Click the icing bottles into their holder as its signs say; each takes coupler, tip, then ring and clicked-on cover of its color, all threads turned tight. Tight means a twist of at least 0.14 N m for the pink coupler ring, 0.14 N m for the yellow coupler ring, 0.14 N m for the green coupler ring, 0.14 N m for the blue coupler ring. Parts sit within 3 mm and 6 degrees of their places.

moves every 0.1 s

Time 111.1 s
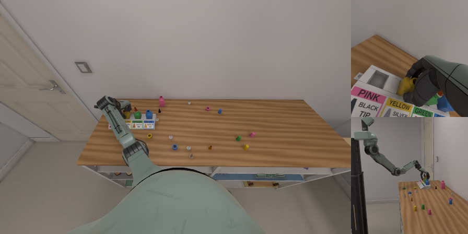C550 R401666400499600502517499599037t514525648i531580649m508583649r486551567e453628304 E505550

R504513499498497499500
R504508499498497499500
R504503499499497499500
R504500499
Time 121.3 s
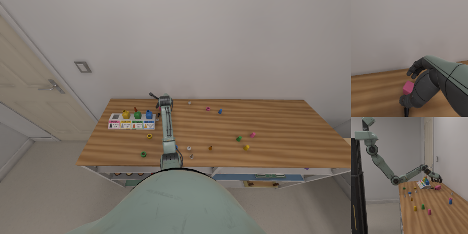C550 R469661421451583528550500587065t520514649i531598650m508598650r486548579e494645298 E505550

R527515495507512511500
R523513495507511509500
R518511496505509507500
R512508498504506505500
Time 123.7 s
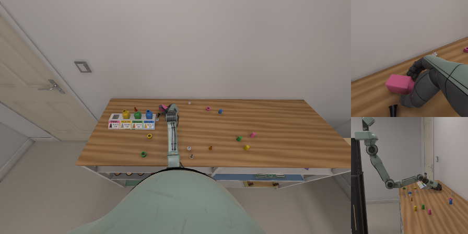C550 R479678420446571546565500576063t520515649i531597650m508597650r486548579e499653283 E505550

Rt500510500i500492500m500492500
Rt500511500i500490500m500490500
Rt500510500i500489500m500490500
Rt500497500i500489500m500489500
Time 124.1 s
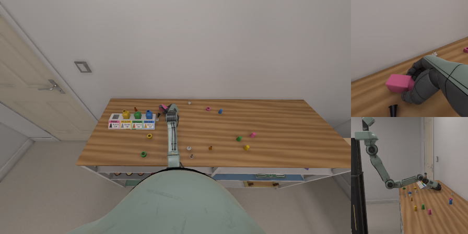C550 R479678420446571546565500576041t520526649i531585650m508586650r486548579e499653283 E505550

Rt500499500i500499500m499500500
Rt501512498i499497499m499498499r500500499
Rt502526495i499494498m500496498r500500496
Rt502530492i499489497m500488496
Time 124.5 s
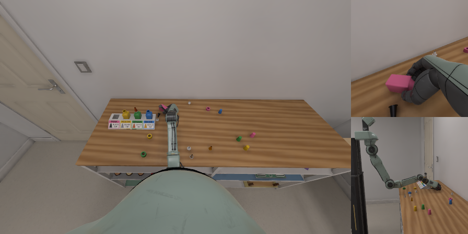C550 R479678420446571546565500576038t520528649i531585650m508585650r487548577e499653283 E505550

Rt502526493i499487497r500500496
Rt502527492i498484496m499484495r500500497
Rr500500497
Rr500501497
hold
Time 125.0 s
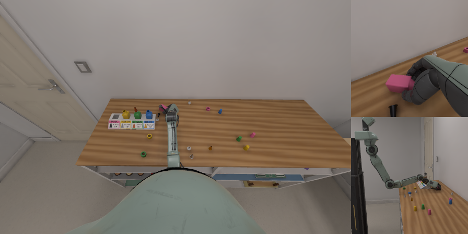C550 R479678420446571546565500576037t519528649i531583650m508584650r486549572e499653283 E505550

Rt503528492r500501497
hold
R500499500r500501497
R500496500
R500493501
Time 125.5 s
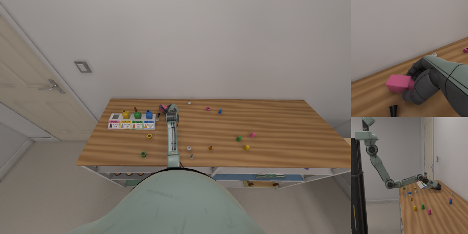C550 R479677420446571546565500576037t519528649i531583650m508584650r486550568e499653283 E505550

R500489501498499498500m500486495r500502499
R501487501496498495500
R501485501494498492500
R501485501492497490500
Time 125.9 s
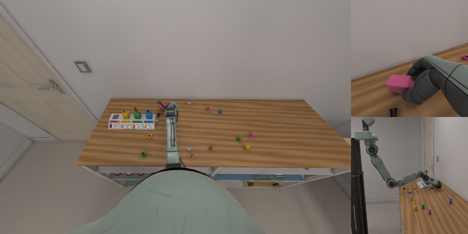C550 R480672420452578539563500578037t519528649i531583650m508584650r486552567e498652287 E505550

R501486502490496488500
R500487503489496486500
R500487503489496485500
R501487503489495485500
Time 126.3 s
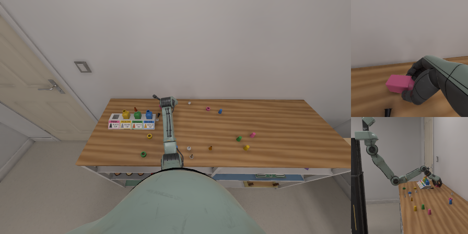C550 R481667420469592523558500582037t519528649i531583650m508584650r486552567e495645298 E505550

R500487503489495485500
R500488502489496485500
R500489502490496485500
R500490502490496484500
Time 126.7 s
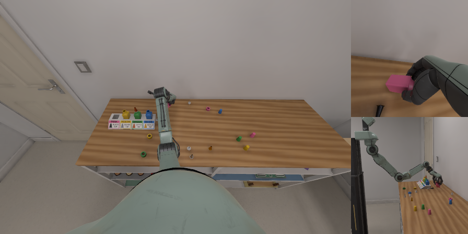C550 R482663421490599506552500585037t520528649i531583650m508584650r486552567e490637308 E505550

R500491502490496484500
R500492503491495484500
R500493503491495484500
R499494502491496484500
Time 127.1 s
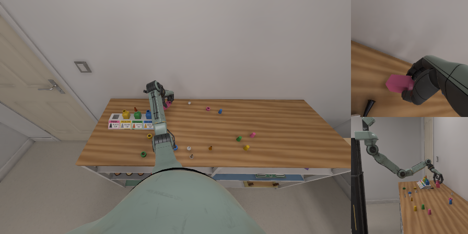C550 R483660421515598492546500589037t520528649i531583650m508584650r486552567e484629316 E505550

R500496501492496484500
R500498501492496484500
R500500502492496483500
R499501502492495483500
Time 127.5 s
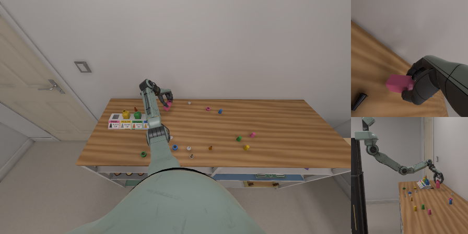C550 R484659421538591483542500591037t520528649i531583650m508584650r486552567e478621321 E505550

R500503501493495483500
R500505501494496484500
R500505501494497486500
R500504500495497488500
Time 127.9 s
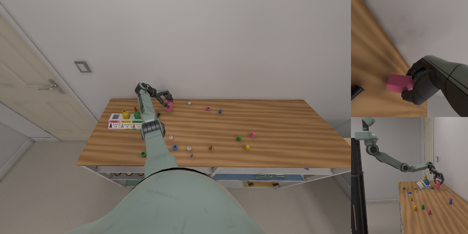C550 R485660422562575476535500593037t520528649i531583650m508584650r486552567e472613324 E505550

R500503500497497492500
R500502500499498496500
hold
hold
R500500500500500500500
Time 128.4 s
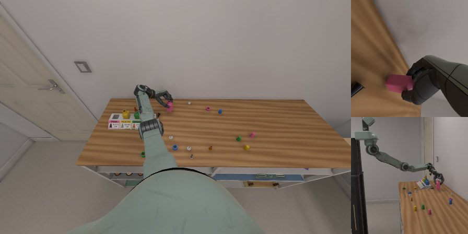C550 R485661422566571477533500594037t520528649i531583650m508584650r486552567e471612325 E505550

hold
hold
hold
hold
R500501500
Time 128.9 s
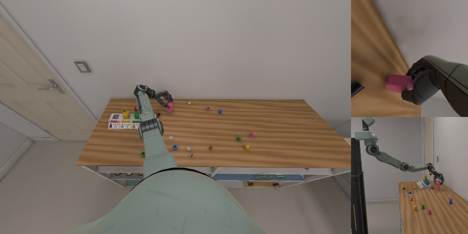C550 R485661422566571477533500594037t520528649i531583650m508584650r486552567e471611325 E505550

R500503500
R500505499
R500507499
R499508499
